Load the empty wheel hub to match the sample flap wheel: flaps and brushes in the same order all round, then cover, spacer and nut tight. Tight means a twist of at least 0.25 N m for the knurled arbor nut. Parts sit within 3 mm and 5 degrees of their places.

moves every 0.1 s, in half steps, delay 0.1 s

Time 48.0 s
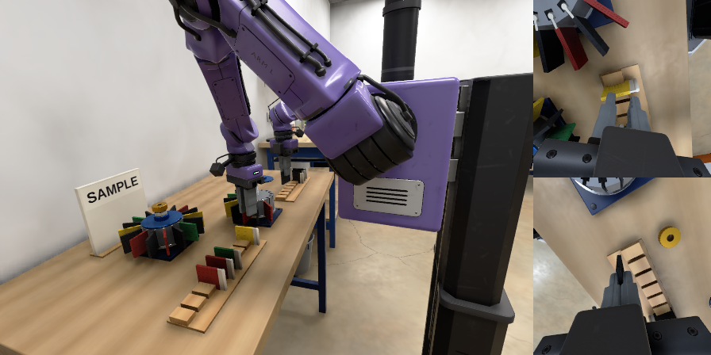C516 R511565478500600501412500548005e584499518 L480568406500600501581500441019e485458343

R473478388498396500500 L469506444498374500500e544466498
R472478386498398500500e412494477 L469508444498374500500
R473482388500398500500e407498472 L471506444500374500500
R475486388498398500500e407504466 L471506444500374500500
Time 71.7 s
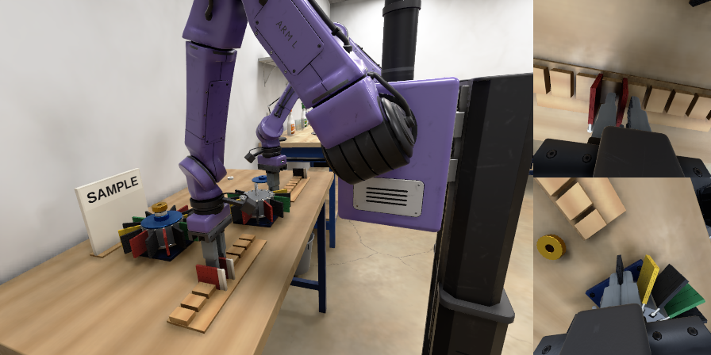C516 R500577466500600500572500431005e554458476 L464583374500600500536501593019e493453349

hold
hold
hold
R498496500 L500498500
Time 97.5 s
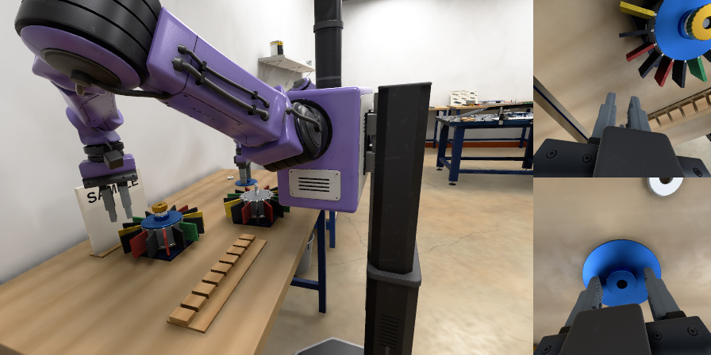C516 R468590550500600500524500597058e540492539 L415553380500600500588500547019e463478313

R500500500500500500460
R500500500500500500460
R500500500500500500490
R500500500500500500490
R500500500500500500490
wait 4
R500484498
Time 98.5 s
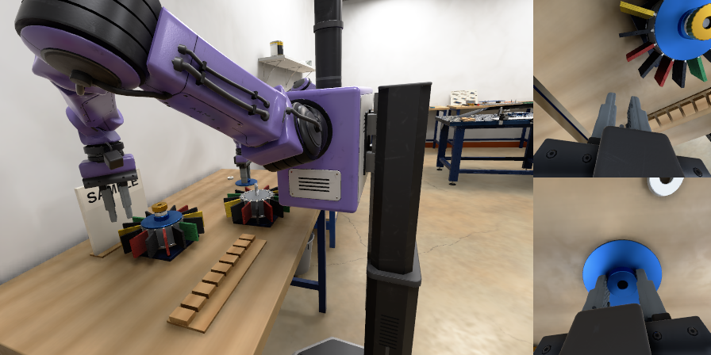C516 R468590550500600500524500597038e540492539 L415553380500600500588500547019e463478313

R502470496
R504454480500496500500e520480498
R508446455500490500500e526476498
R515442416500480500500e530470496
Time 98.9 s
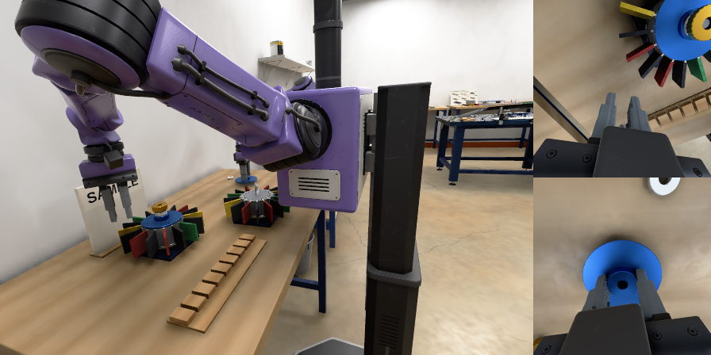C516 R469584547500600500522500598038e543489539 L415553380500600500588500547019e463478313

R520440384500472500500e529462492
R526440357500466498500e525456486
R527438345500464498500e514454481
R529438341500464498500e504454478
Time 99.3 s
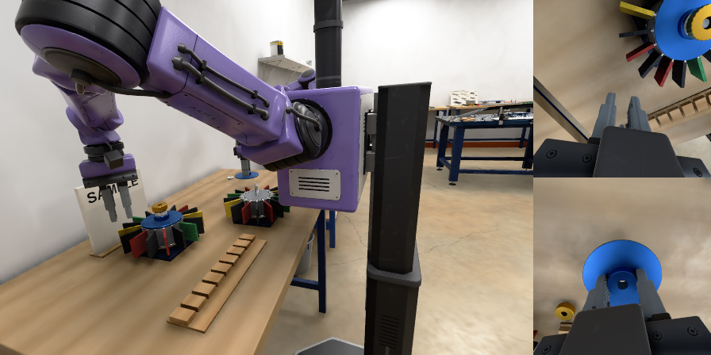C516 R473573524500600501503499600038e548482537 L415553380500600500588500547019e463478313

R529440341500464498500
R529442341498464498500
R529444341498462498500e475450462
R529448339498462500500e466452457
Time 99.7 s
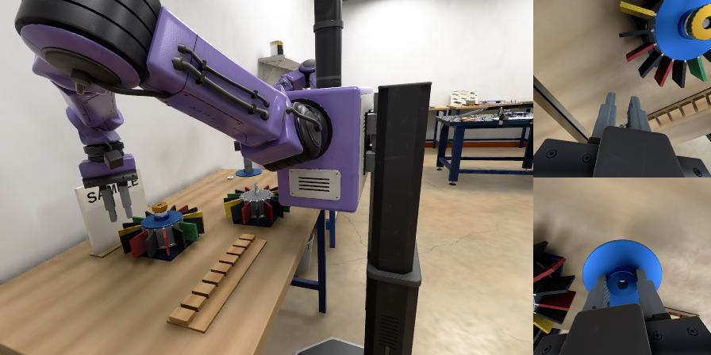C516 R477564500500600501484499599038e546475533 L415553380500600500588500547019e463478313

R529452341498462500500e458452449
R529462343498464500500e449452442
R529472347498464498500e439458437
R527492361498468498500e435470437
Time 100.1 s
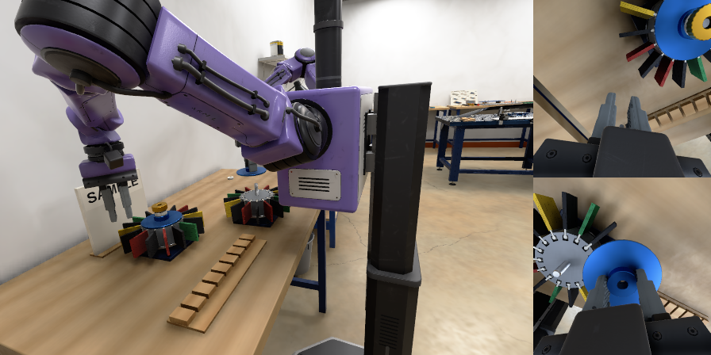C516 R482556472500600501463499593038e540466524 L415553380500600500588500547019e463478313

R520508384498472498500e435482443
R515520418498482500500
R510520449498488500500
R506514475
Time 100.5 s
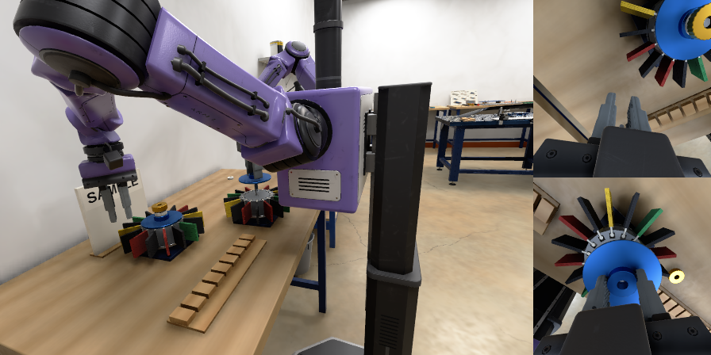C516 R485558452500600501448499586038e527461512 L415553379500600500588500547019e463478313

hold
hold
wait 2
R498504500
R498508500
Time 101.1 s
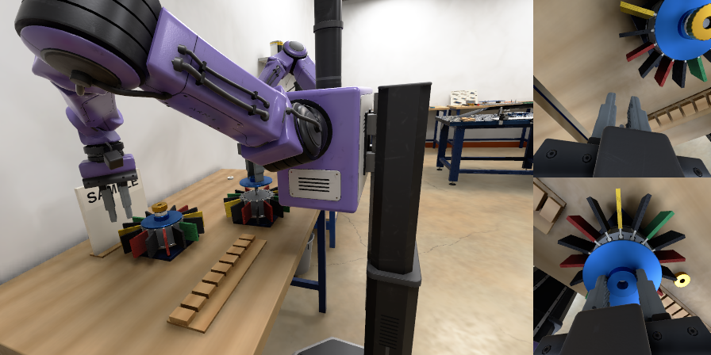C516 R486559451500600500447500585038e526461511 L415553379500600500588500547019e463478313

R498512500
R500512500
R500512500
R502512500
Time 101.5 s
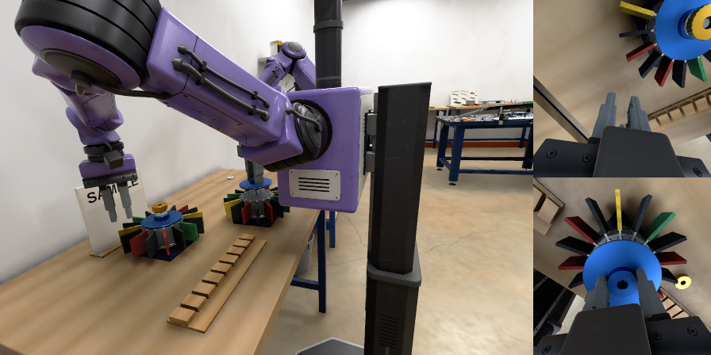C516 R485561451500600500447500585038e524462511 L415553380500600500588500547019e463478313

R500512500
R500514500
R500514500
R500512500
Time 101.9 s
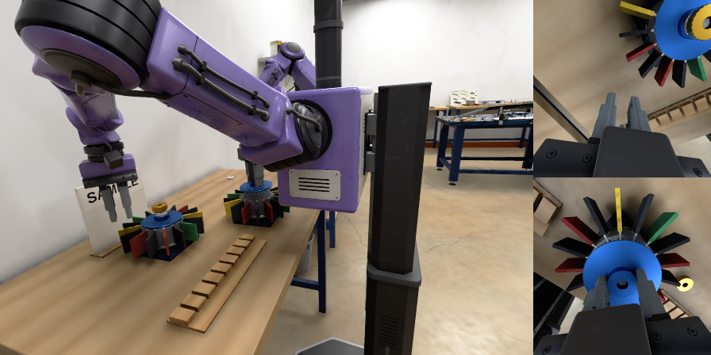C516 R485563451500600500447500585038e523462510 L415553379500600500588500547019e463478313

R500512500
R502512500498500500490
R502512500500500500490
R502512500500500500490
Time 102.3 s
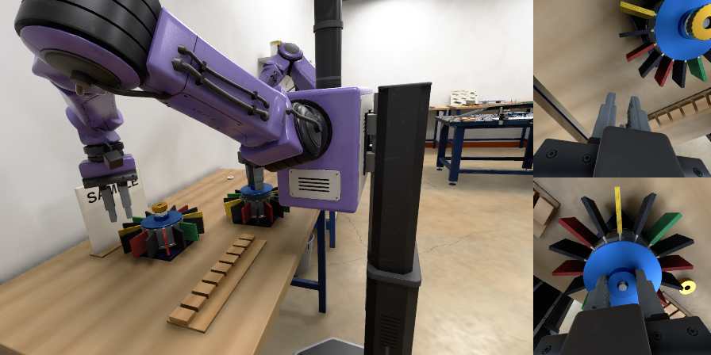C516 R485565451500600500447500585037e522463510 L415553379500600500588500547019e463478313

R500512500e490508501
R500512500
R500512500
R500512502
